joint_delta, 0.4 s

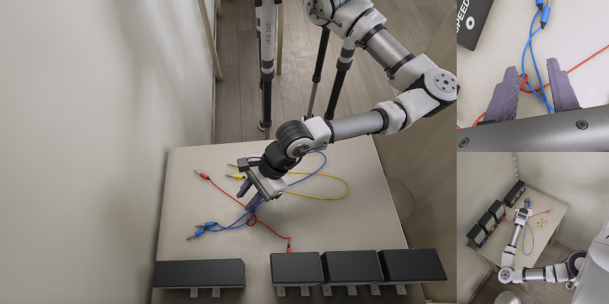R joints -37 77 87 116 112 60 -18, 720 -282 110, 31 -56 -77, -88 -47 -1, 30. Torso joints 686. Base. Camera 949 -243 782, -49 -10 -87, 4 99 -14

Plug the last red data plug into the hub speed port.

R548491485414252506909500 B500500500
